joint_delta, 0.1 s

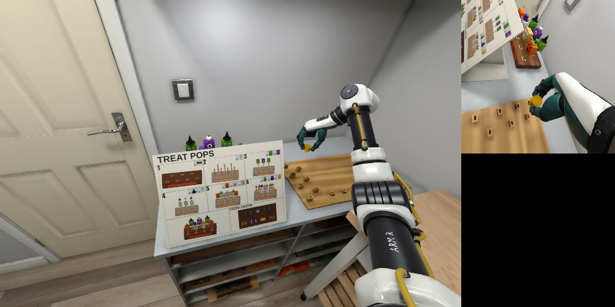R joints 56 56 68 73 -104 -47, 497 -555 198, -1 0 -100, 78 63 0, 20, tips 16 29 125, 24 64 126, 7 64 125, -10 42 60, -21 40 54. Torso joints 286. Base. Head -23 33. Camera 115 -42 579, 72 -33 -61, -40 -92 3

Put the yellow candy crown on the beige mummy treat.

R523411543381528619485t501507499i499497499m499497499r500500500l500500500 B500500500
